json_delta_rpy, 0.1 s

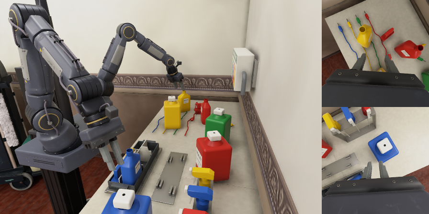R 438 -340 252, 35 -13 -93, -35 -94 0, 20. L 437 573 227, 24 39 -89, 85 -53 0, 56. Base. Camera 707 -747 593, -28 89 -35, 96 28 -4

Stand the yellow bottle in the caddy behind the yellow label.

{"left": {"position": {"x": 1.7, "y": 25.3, "z": -5.1}, "rotation": {"roll": -0.2, "pitch": -0.2, "yaw": 2.0}}}
